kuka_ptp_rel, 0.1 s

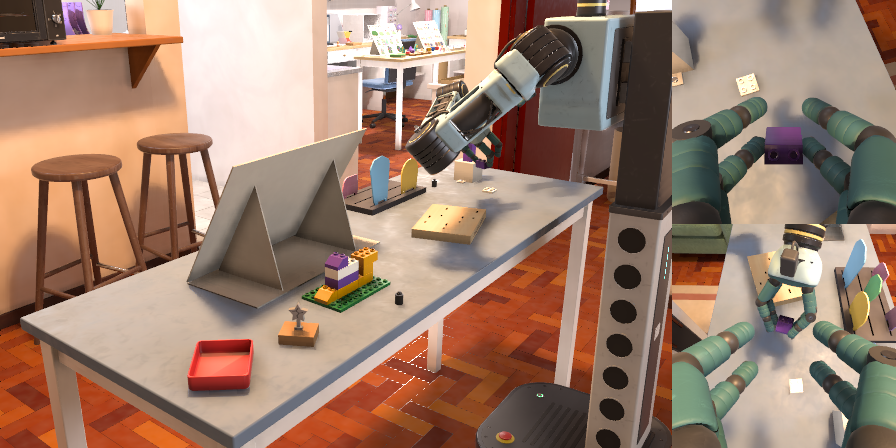R joints -11 52 27 135 112 -93 40, 346 -206 1078, 2 78 -63, 100 -1 2, 44, tips 19 -30 131, 19 30 131, -19 30 131, -19 -30 131. L joints 43 22 -65 112 70 -74 56, 349 -99 929, -20 -59 -78, -95 30 1, 26, tips 19 21 131, 19 -21 131, -19 -22 131, -19 22 131. Torso joints 736. Base. Camera -401 1549 1353, 58 -75 -33, -79 -61 -1

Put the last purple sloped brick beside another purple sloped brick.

R: PTP_REL {A1 0.02, A2 0.02, A3 -0.05, A4 -0.16, A5 0.01, A6 -0.02, A7 -0.11}
R: GRIP(43.2)
L: PTP_REL {A1 0.04, A2 -0.11, A3 -0.02, A4 -0.17, A5 0.02, A6 -0.01, A7 -0.04}
L: GRIP(26.0)
SET_base({forward -3.4, left 19.3, turn_left 1.29})
